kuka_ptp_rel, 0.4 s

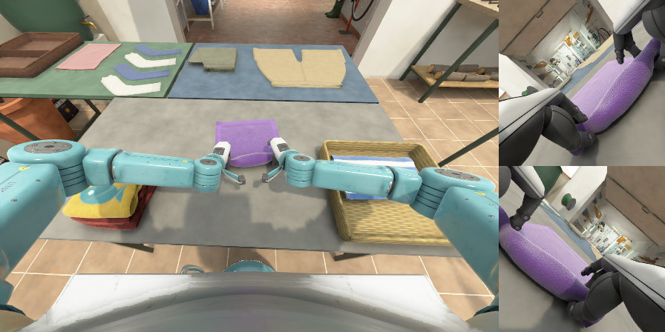R joints 61 34 -88 108 -3 -66 85, 536 -90 823, 34 5 -94, 93 13 34, 39, tips 15 22 124, 21 101 126, 4 51 126. L joints 74 30 -104 110 4 -77 100, 515 85 822, 30 -1 -95, -95 3 -30, 10, tips 16 -28 125, 21 -51 126, 3 -53 126. Torso joints 288. Base. Head 0 56. Camera 146 0 1331, 56 0 -83, 0 -100 0

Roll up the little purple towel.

R: PTP_REL {A1 -0.01, A2 0.03, A3 0.00, A4 0.07, A5 -0.03, A6 -0.03, A7 0.01}
R: GRIP(15.1)
R: SET_thumb({thumb_x 0.6, thumb_y 3.0, thumb_z -0.3})
R: SET_index({index_x 0.0, index_y -3.4, index_z 0.3})
R: SET_middle({middle_x -0.2, middle_y -1.4, middle_z -0.2})
L: PTP_REL {A1 0.00, A2 0.00, A3 -0.01, A4 0.06, A5 -0.02, A6 -0.06, A7 0.01}
L: GRIP(0.2)
